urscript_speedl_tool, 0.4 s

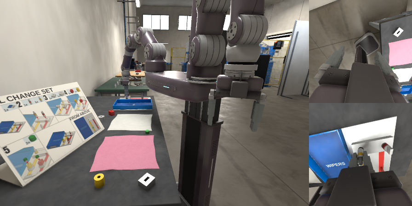R -249 310 1306, -1 100 1, -7 -1 100, 19. L 207 166 369, 0 100 -1, -93 0 36, 94. Base. Camera 1236, 0 29 96, 100 -1 0

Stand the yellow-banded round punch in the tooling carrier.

speedl(in_tool([0.000, -0.001, 0.024, 0.00, 0.00, 0.00]), a=5) # right
rq_move(255) # right
speedl(in_tool([0.000, 0.000, 0.000, 0.00, 0.00, 0.00]), a=5) # left
rq_move(0) # left
set_base([0.000, 0.000, 0.000])
